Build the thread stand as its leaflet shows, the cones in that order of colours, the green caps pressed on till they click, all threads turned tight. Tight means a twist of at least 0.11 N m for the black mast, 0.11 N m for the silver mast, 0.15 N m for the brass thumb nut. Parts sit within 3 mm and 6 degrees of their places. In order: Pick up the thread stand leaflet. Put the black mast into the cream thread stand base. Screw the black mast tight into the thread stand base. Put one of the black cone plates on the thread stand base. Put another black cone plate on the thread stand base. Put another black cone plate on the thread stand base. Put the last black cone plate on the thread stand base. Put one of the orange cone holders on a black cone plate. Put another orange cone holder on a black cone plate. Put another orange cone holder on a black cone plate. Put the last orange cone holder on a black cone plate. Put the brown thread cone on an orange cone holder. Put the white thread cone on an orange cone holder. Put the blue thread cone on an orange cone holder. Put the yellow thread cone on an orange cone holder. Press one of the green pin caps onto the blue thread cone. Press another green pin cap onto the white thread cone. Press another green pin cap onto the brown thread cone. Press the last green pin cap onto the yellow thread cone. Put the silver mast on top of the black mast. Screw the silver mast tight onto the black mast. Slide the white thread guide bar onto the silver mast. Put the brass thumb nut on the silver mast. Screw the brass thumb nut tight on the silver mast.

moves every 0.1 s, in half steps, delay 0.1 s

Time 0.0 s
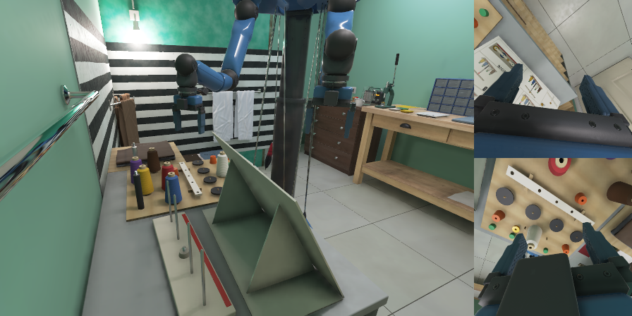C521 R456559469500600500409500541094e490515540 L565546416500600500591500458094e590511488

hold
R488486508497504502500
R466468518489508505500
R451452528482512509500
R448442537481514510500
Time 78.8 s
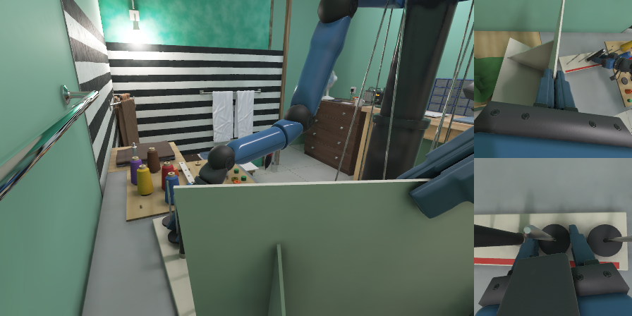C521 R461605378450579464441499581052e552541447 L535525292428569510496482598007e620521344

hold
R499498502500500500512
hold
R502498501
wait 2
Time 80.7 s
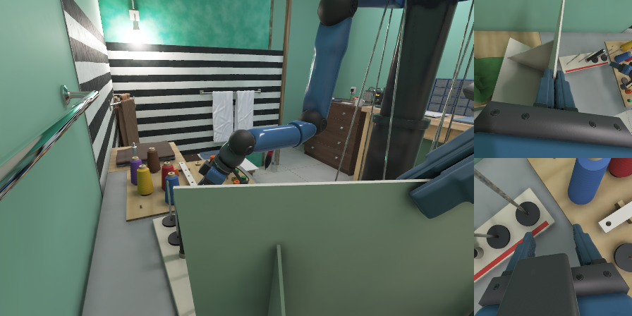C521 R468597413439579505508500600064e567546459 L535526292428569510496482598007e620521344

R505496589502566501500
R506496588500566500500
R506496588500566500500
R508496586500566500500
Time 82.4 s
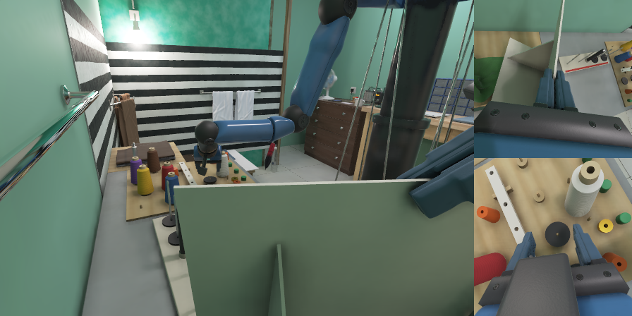C521 R473595465493579561599500511064e552542457 L535525292428569510496482598007e620521344

R509546515
R507550516
R501540514
R498522509
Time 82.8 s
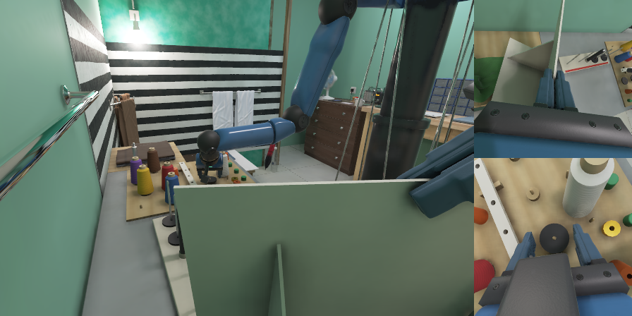C521 R475604467493579561599500511064e553543458 L535525292428569510496482598007e620521344

R500506503
hold
hold
R500498500500500500460
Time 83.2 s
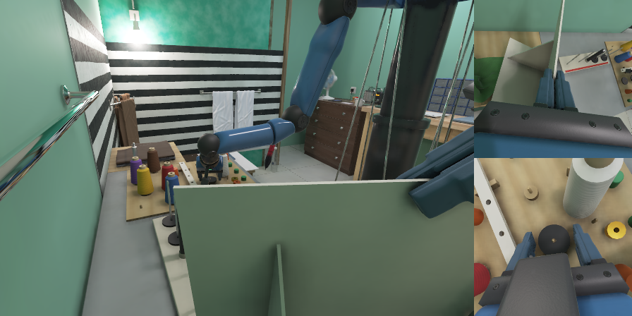C521 R474606468493579561599500511064e552543458 L535525292428569510496482598007e620521344

R500498500500500500460
R500500500500500500460
hold
R500498500500500500460
R502498501500500500460
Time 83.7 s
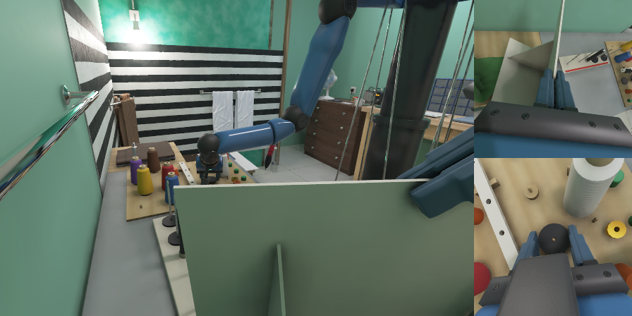C521 R474606468493579561599500511050e552543458 L535526292428569510496482598007e620521344

R500500503500500500490
R500500503500500500490
R500500503500500500490
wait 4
R500476503
R501454498500498500500
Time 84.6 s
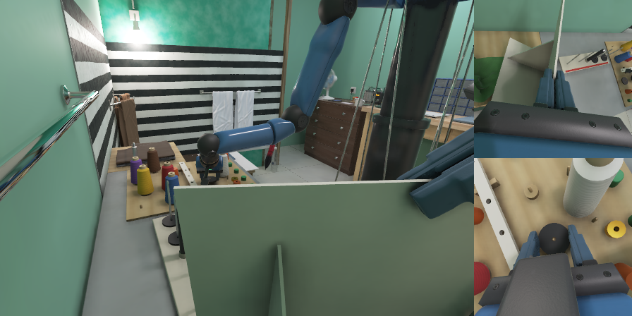C521 R474606468493579561599500511049e552543458 L535526292428569510496482598007e621521344

R501452473500488500500
R503462443502476501500
R502470427502468501500
R502474422500466500500
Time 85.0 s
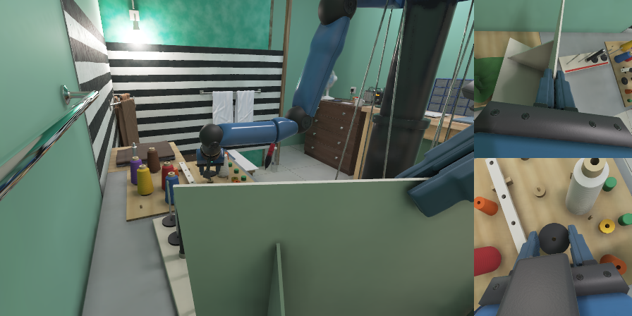C521 R474597462487579560598501521049e555543457 L535525292428569510496482598007e620521344

R500474420500466500500
R502476422500466500500
R502478422498464499500
R502476422498464499500
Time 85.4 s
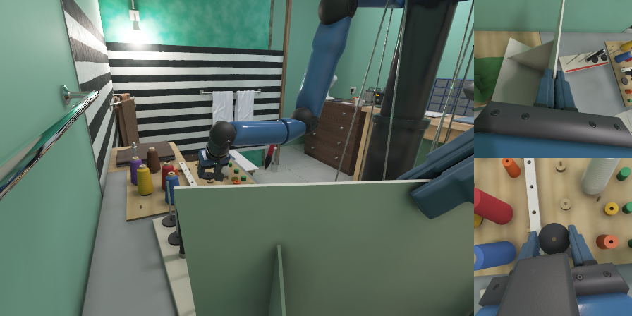C521 R475591443471578555589501546049e559544455 L535526292428569510496482598007e620521344

R503474420500466500500
R503476420500466500500
R501476419500466500500
R501474419500466500500
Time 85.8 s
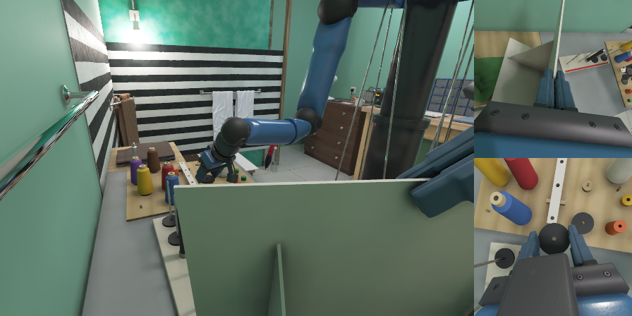C521 R475586425458579545573500568049e560544451 L535525292428569510496482598007e620521344

R501474419500464500500
R504476419498464499500
R504476419498466499500
R504474419500466500500
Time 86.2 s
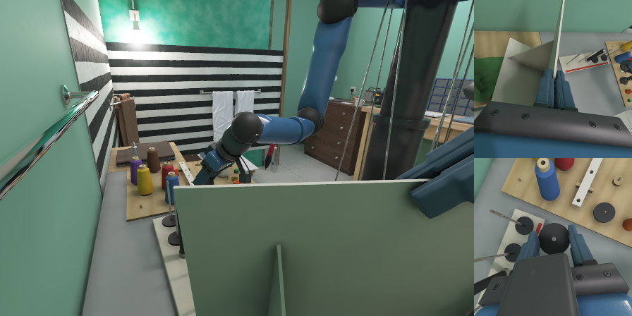C521 R476580407447579532552500586049e560543447 L535526292428569510496482598007e620521344

R504476419500464500500
R506476417500464500500
R506474417500466500500
R506474417498466499500
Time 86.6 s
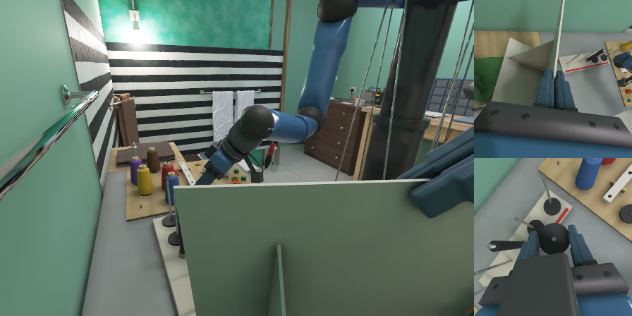C521 R477575388441579517527499596049e559541441 L535525292428569510496482598007e620521344

R506476417498464499500
R504478419499464502500
R503482420499468502500
R499486422498470499500
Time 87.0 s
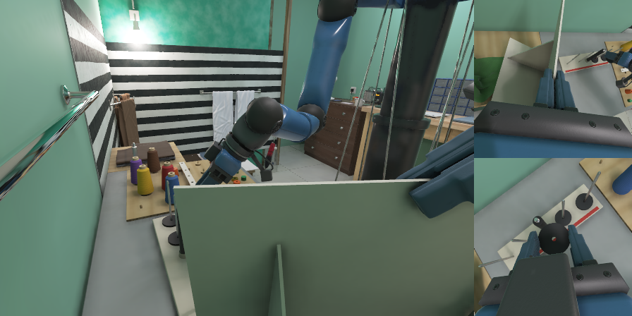C521 R478570369438579500500499600049e557538435 L535525292428569510496482598007e620521344

R493496432498476499500
R489504447500482500500
R489508463500488500500
R489508478
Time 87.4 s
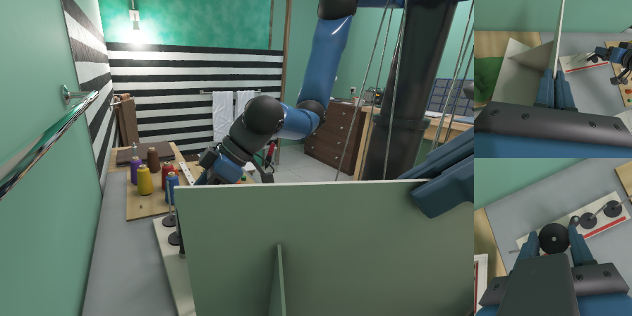C521 R477569354440579489481499598049e554534427 L535526292428569510496482598007e620521344

R493506492
hold
hold
hold
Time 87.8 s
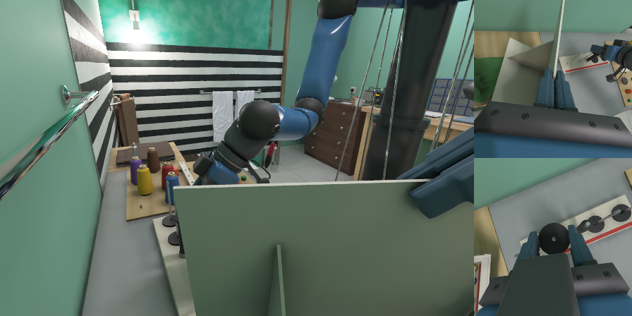C521 R475570351440579488479500598049e552533425 L535526292428569510496482598007e620521344

hold
R500502500
R497508500
R499512502
R502514501
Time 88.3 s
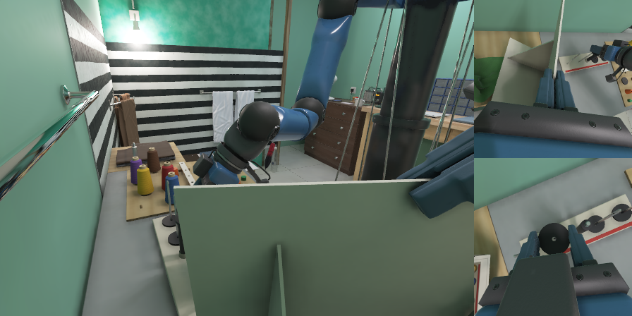C521 R475571350440579488479499598049e552532425 L535526292428569510496482598007e620521344

R502518501
R500520500
R500526500
R502538501
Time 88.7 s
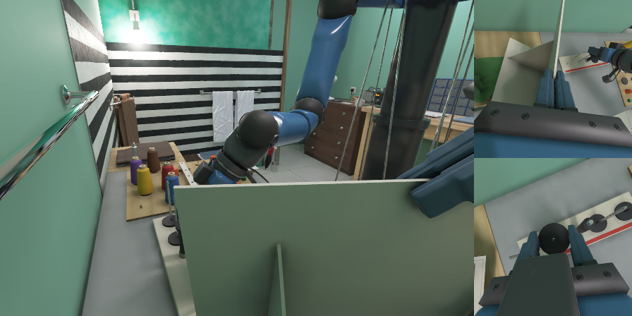C521 R475575350440579488479500598049e552533426 L535525292428569510496482598007e620521344

R500560503
R500580503
R500586500
R500580500
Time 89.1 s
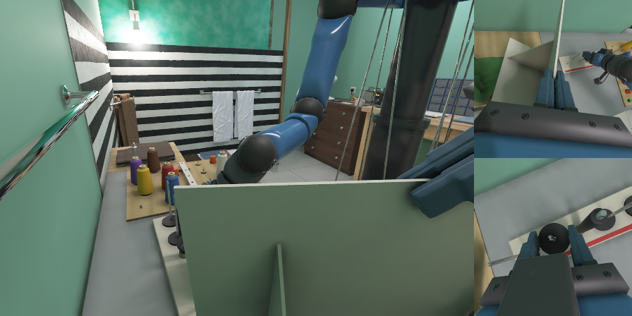C521 R475589351440579488479499598049e552532425 L535525292428569510496482598007e620521344

R503560500
R502538501
R502526501
R502518501
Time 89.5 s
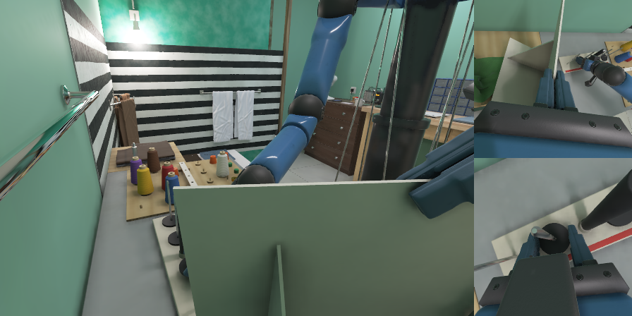C521 R475603351440579488479499598049e550530422 L535526292428569510496482598007e620521344

R502510501
hold
hold
hold
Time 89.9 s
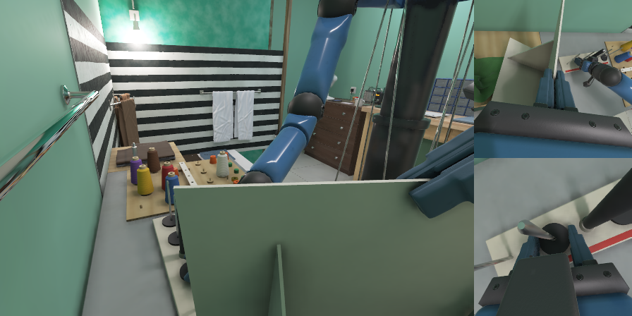C521 R475606351440579488479500598049e549529421 L535526292428569510496482598007e620521344

R502498501500500500515
hold
hold
hold
hold
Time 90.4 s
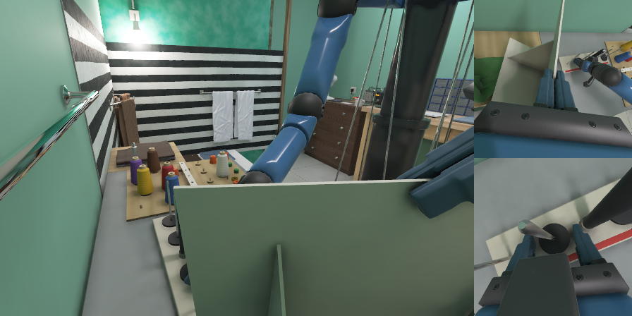C521 R475606351440579488479500598064e549529421 L535525292428569510496482598007e620521344

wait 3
R521472506
R540448520
R544458557500506500500
R536478589500512500500
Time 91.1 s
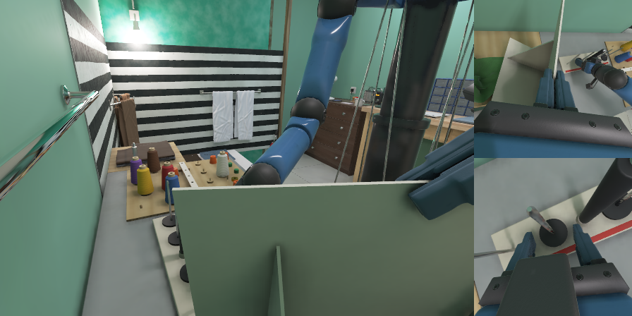C521 R479600352440579488479500598064e554534427 L535526292428569510496482598007e620521344

R526492604500514500500
R524496607499514502500
R522498606502514501500
R518498608502516501500
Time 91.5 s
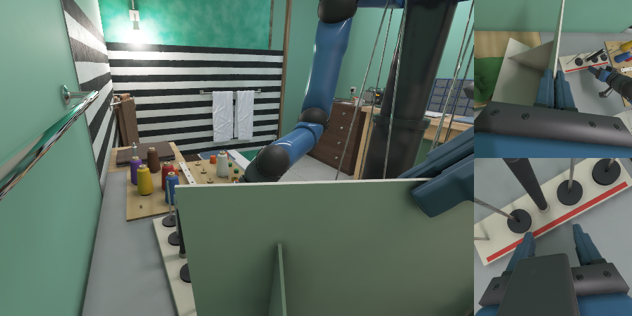C521 R486597374439579492488500599064e565543445 L536525292428569510496482598007e621521344

R514498609500516500500
R510498608500514500500
R506496607502514501500
R500496608502514501500
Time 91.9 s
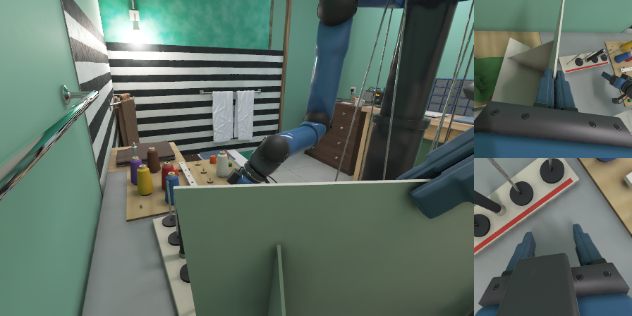C521 R489596397439579499499500600064e574547461 L535526292428569510496482598007e620521344

R494496609502516501500
R491498606500516500500
R488498601500514500500
R488496594502512501500
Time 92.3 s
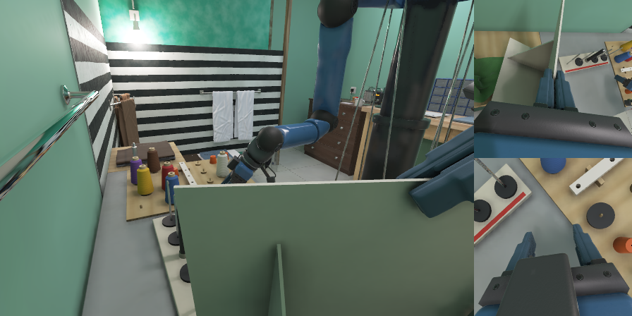C521 R488596421439579506511500599064e583547472 L535525292428569510496482598007e620521344

R490496579502510501500
R492498563502508501500
R495498545502506501500
R496498530500506500500
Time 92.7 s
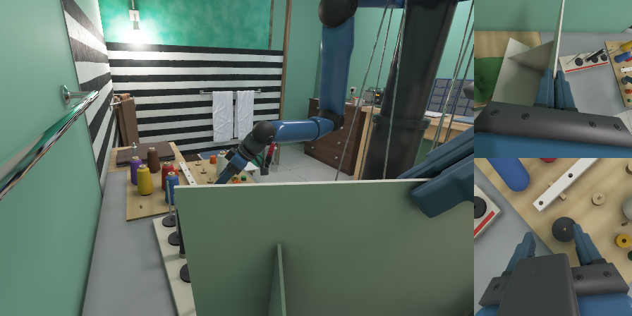C521 R486595439440579511518500598064e590546474 L535525292428569510496482598007e620521344

R497498516
hold
R502500501
hold
R500504500
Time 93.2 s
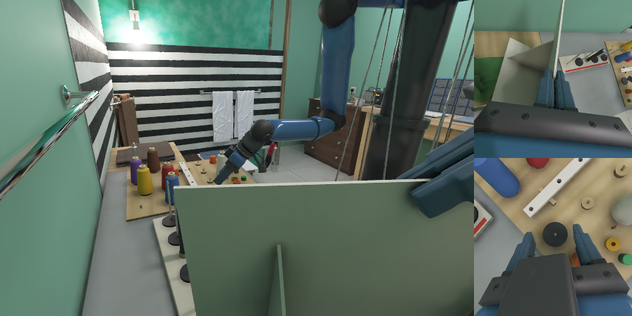C521 R485595443440579513521500598064e591546474 L535526292428569510496482598007e620521344

R493524502
R487544503
R485548503
R486540504
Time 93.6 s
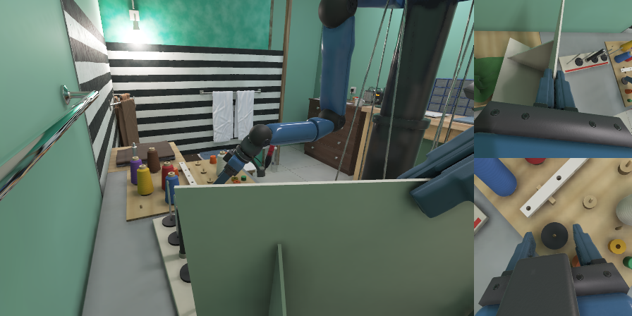C521 R484600444440579513521500598064e590546473 L536525292428569510496482598007e620521344

R493522502
hold
hold
hold
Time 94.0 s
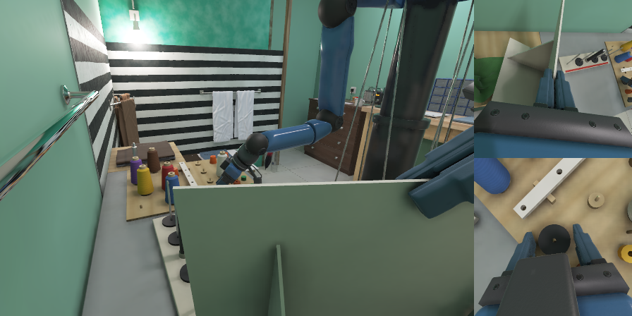C521 R482606444440579513521500598064e588546472 L535526292428569510496482598007e620521344

R502500501500500500460
R500500503500500500460
R499500502500500500460
hold
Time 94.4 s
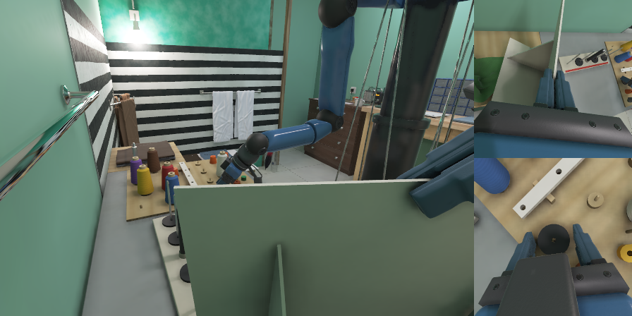C521 R482606444440579513521500598062e588546472 L535525292428569510496482598007e620521344

R500498500500500500460
R503498500500500500490
R502498501500500500490
R502500501500500500490
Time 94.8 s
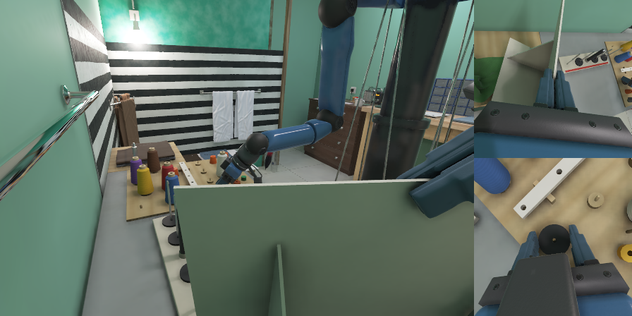C521 R482606444440579513521500598049e588546472 L535525292428569510496482598007e620521344

R500500500500500500490
R500500500500500500490
R499500502500500500490
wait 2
R500474500
R501452493500498500500
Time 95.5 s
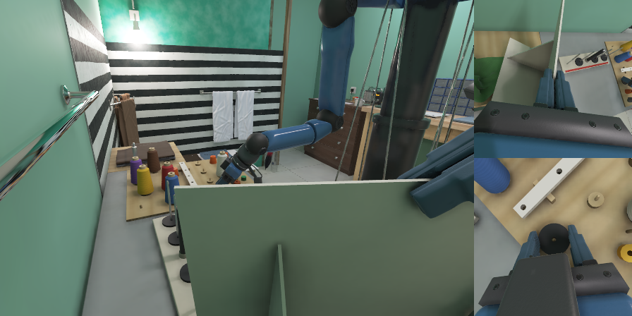C521 R482606444440579513521500598049e588546472 L536525292428569510496482598007e621521344

R502452460500490500500
R504458426502482501500
R503462404500478500500
R502468396498478499500
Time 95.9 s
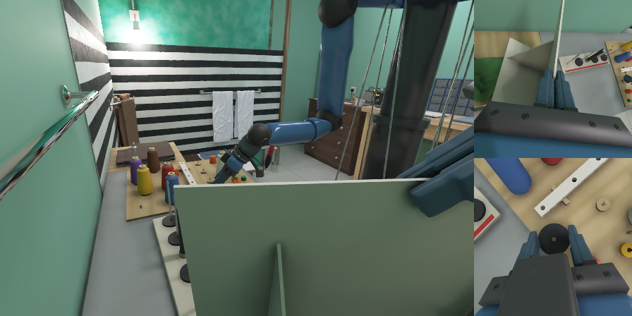C521 R483596435439579509513499599049e586546472 L535525292428569510496482598007e620521344

R503468394500476500500
R503468394500476500500
R503468397498476499500
R505468396498476499500
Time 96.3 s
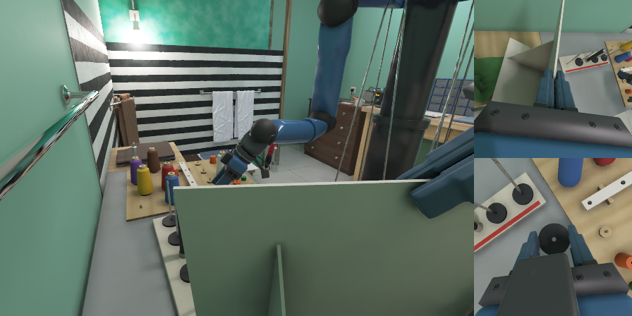C521 R483589412438579498496499600049e578547467 L535526292428569510496482598007e620521344

R505468396500476500500
R505468396500476500500
R505468396498476499500
R505468396498476499500
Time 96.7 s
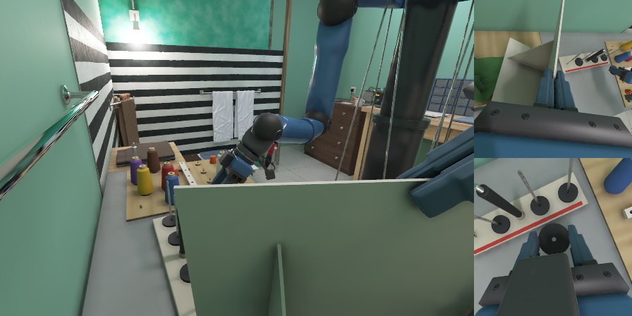C521 R484582388440579487478499597049e570546457 L535525292428569510496482598007e620521344

R506468397500476500500
R506468397499476502500
R506468397497476500500
R505470399498476499500
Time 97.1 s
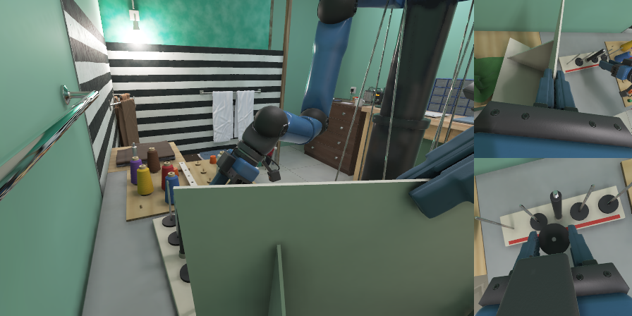C521 R486575364443579476460499592049e563543444 L535525292428569510496482598007e620521344

R503474402500478500500
R499480409500482500500
R496490422498486499500
R494496438498490499500
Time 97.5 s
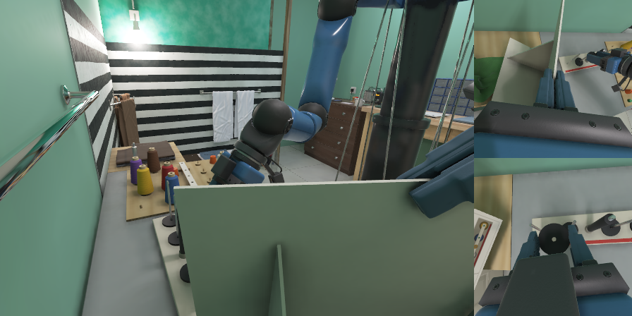C521 R486570342448579467446499584049e556536430 L535525292428569510496482598007e620521344

R493500458500494500500
R495502475500496500500
R499502489
hold
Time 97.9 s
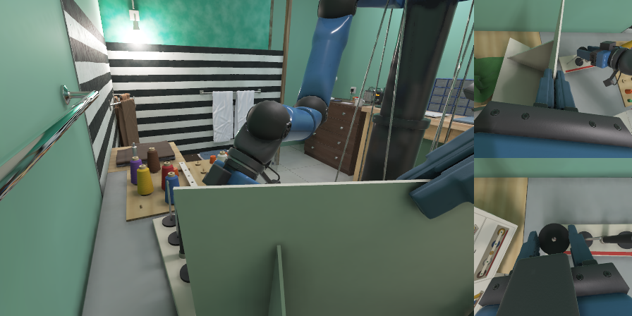C521 R485570332450579465441499581049e553531422 L535526292428569510496482598007e620521344

hold
hold
hold
R499502502497500500500
R497508500
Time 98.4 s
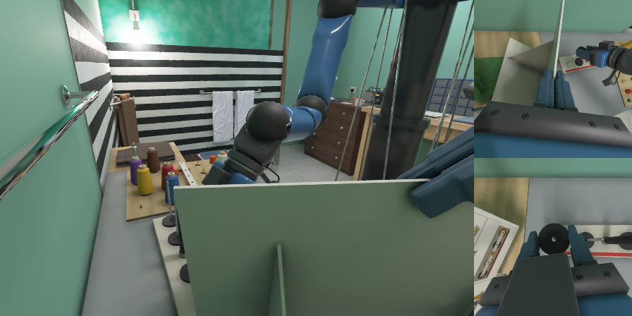C521 R485570331450579464441500581049e553530422 L535525292428569510496482598007e620521344

R499512502498500499500
R500514500
R502518501
R502520501
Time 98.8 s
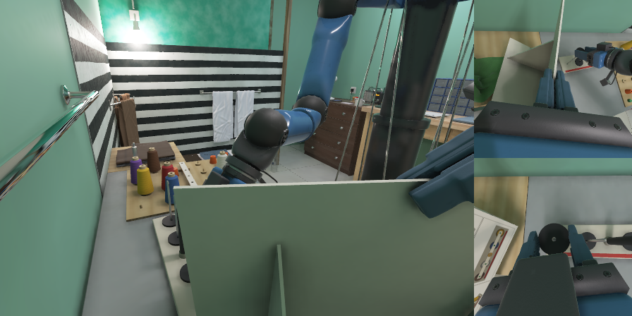C521 R484573331451579463441501581049e553531422 L535525292428569510496482598007e620521344

R502528501
R500540500
R500560500
R500578503
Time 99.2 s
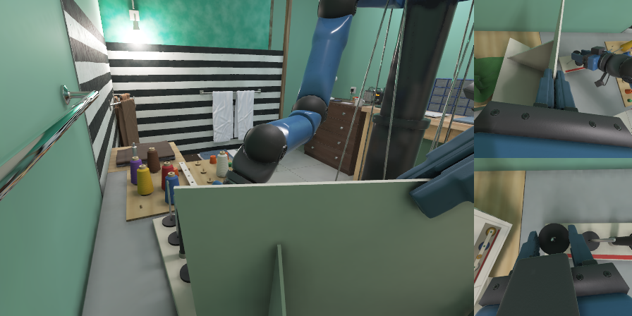C521 R484582331451579463441501581049e553531422 L535525292428569510496482598007e620521344

R500584503
R500580500
R500560500
R502538501
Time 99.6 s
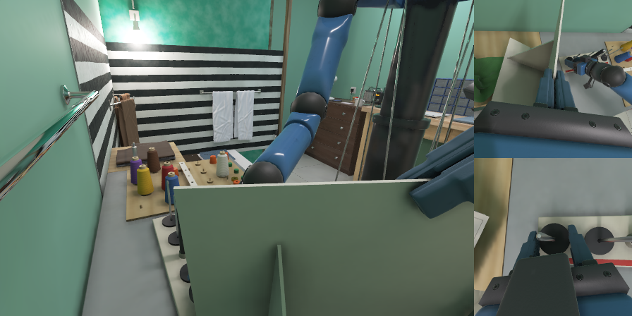C521 R484600331451579464441501581049e551528419 L535526292428569510496482598007e621521344

R500526503
R500518500
R500508500
hold
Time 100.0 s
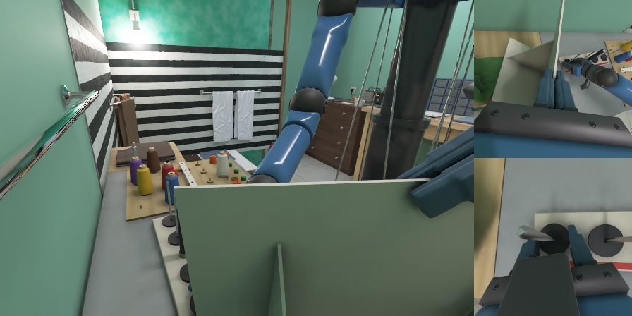C521 R484605331451579463441501581049e549525416 L535525292428569510496482598007e621521344

hold
R502498501499500502515
hold
R500500500500500500500
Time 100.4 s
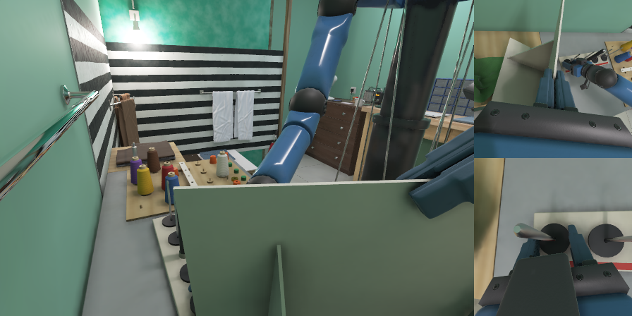C521 R484606331450579463441501581049e549525416 L535526292428569510496482598007e620521344

R500500500
hold
hold
hold
